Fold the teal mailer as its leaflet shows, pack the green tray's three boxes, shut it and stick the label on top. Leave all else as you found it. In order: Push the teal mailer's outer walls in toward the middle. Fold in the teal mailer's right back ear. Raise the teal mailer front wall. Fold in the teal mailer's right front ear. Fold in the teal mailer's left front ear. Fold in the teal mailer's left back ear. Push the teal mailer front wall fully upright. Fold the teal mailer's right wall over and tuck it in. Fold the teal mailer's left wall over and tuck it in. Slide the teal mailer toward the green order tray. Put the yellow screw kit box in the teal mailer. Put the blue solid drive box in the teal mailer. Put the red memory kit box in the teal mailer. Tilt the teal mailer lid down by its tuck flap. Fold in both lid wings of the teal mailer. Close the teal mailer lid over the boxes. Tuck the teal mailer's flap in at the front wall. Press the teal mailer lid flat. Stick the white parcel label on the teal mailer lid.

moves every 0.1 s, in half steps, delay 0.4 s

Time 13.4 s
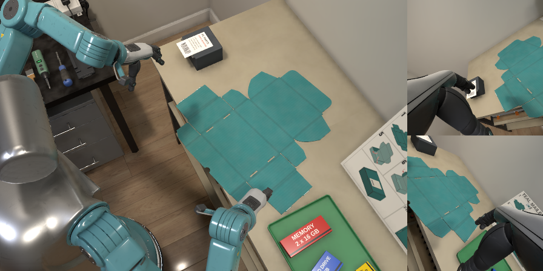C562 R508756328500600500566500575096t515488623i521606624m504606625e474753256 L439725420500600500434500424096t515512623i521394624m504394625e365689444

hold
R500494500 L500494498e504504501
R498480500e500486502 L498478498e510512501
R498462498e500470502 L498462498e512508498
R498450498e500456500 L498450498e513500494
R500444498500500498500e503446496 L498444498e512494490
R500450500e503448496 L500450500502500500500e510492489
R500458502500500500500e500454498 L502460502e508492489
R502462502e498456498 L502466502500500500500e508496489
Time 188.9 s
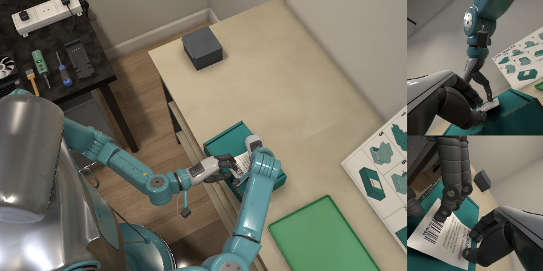C562 R519779379523597511478494597022t515529624i521566625m504565625e490728284 L496776365570569519445569453015t515469624i521438626m504438626e392772389

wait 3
Rt497492500 L506502499
L506504499
hold
hold
Rt499494501
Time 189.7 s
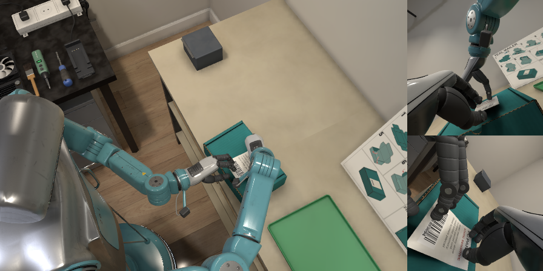C562 R519779379523597511478494597022t515528625i521566625m504565625e490728284 L495776365570570517445567449015t515469624i521438626m504438626e392772389

R507520493t501502500i500497499m500499499 L502500502
R497508492500496502500t502507499i500495499m500498499 L490490511
R483496490500494502500t502509498i500493498m500497499 L479478521
R464492485 L466472538
R451492475t500495501i500504501m500502501 L458472555e464496551
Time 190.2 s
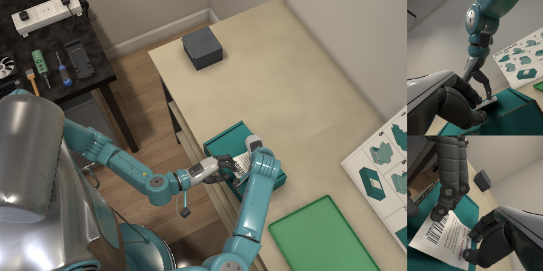C562 R519779379523597511478494597023t514528624i521566625m504565625e490728284 L496776364570570517445567449015t515469624i521438626m504438626e392772389

R463506477500498500500 L454474568e458492565
R483520490 L455476574e454488566
R494520497t500497501 L457480577e448484565
R498510498 L457480575e448478563
R498502498t501499501 L473486549
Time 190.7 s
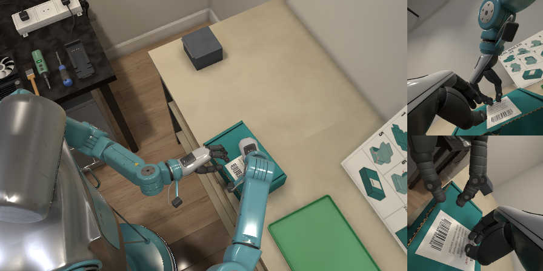C562 R512778375522597512476494597011t516535622i521560624m504563624e491729278 L489770372569570517445566449015t515469624i521438626m504438626e386773396

R493492495t502498501 L491496519
R472488482
R452490469
R458508472
R480522487
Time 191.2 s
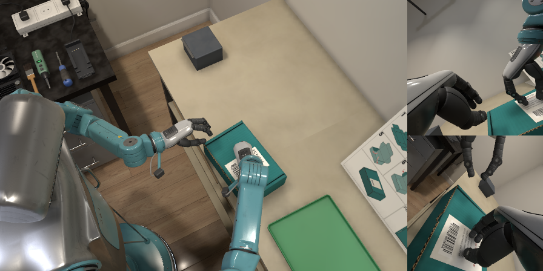C562 R510779373522597512475494597021t514529624i521565625m504565625e491730276 L478765390570570516445566449015t515469624i521438626m504438626e374768412

R494522497
Rt500501500
hold
hold
Rt502501500
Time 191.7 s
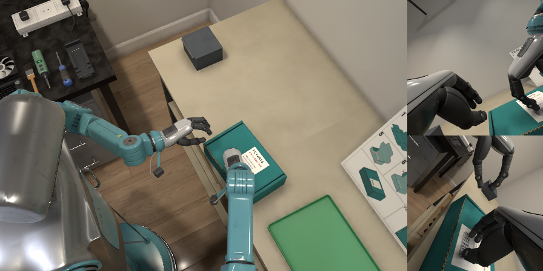C562 R502779368522597512475493597023t515527624i521565625m504566625e491731269 L478765390569570517445566449015t515469624i521438626m504438626e374768412

hold
L500500502
Rt503501500
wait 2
R500492500t503495500i500506500m500506500e505490497 L493494517t500505500i500495500m500495500
R502476498t504488500i500511500m500511500 L485488534t500510500i500489500m500490500
R509464491t502482500i500516500m500516500 L484484544t500515500i500484500m500485500
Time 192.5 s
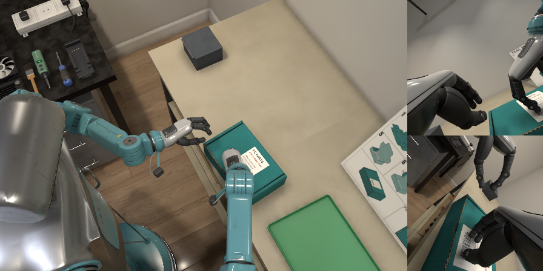C562 R502779368522597512475494597023t514528624i521565625m504566625e491731269 L478765390569570517445567449015t515469624i521438626m504438626e374768412

R518462476t499481500i500518500m500518500 L486486544t500518500i500482500m500482500
R533456454t498482500i500518500m500518500 L488488545t500519500i500482500m500482500
R545450438t498486500i500515500m500515500 L490488545t500519500i500482500m500482500
R551452426t499491500 L491490547t500514500i500487500m500486500e480470538
R552462419 L491490547e480468538
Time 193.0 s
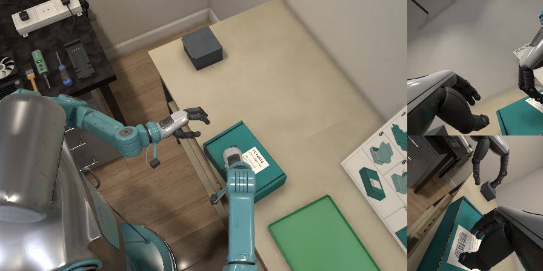C562 R503774366522597512475494597048t517515624i521578625m504578625e492728268 L475762397569570517445566449038t515479624i521426626m504426626e371766417

R553470415 L491490547t500504500e479468533
R553474413 L492490541
R553476413 L494494527
R548480418
R529488450
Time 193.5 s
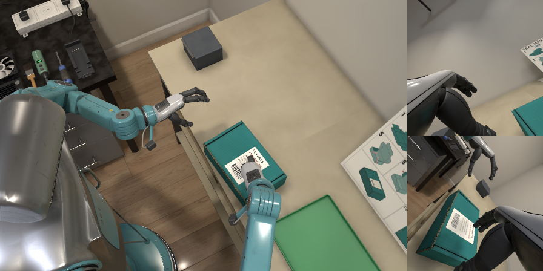C562 R515763348522597512475494597083t515498624i521596626m504596625e492722254 L472759410569570517445566449082t515502624i521405626m504404626e365759426

R511496481
hold
hold
hold
hold
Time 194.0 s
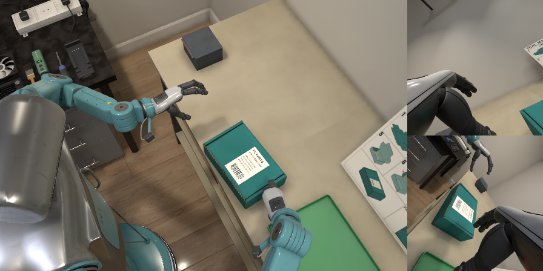C562 R526758330522597512475493597083t515498624i521596626m504596625e489718240 L472758414570570517445567449083t515503624i521405626m504404626e362755430

L500500500
hold
hold
hold
hold
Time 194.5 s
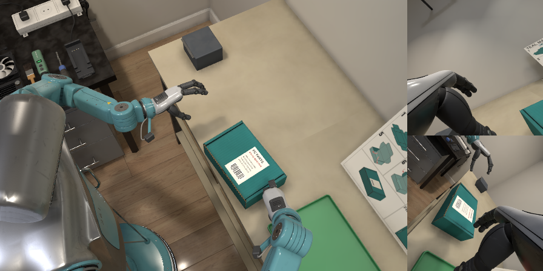C562 R526758330522597512475494597083t515498624i521596626m504596625e489718240 L471758414569570517445566449083t515503624i521405626m504404626e362755430

hold
hold
hold
hold
hold
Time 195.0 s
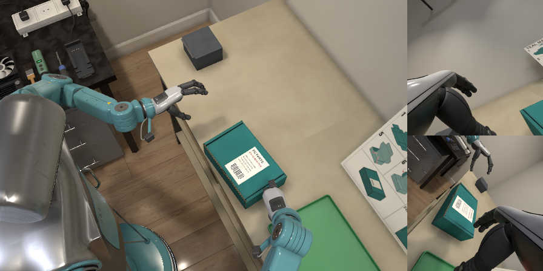C562 R526758330522597512475494597083t515498624i521596626m504596625e489718240 L471758414569570517445566449083t515503624i521405626m504404626e362755430

done
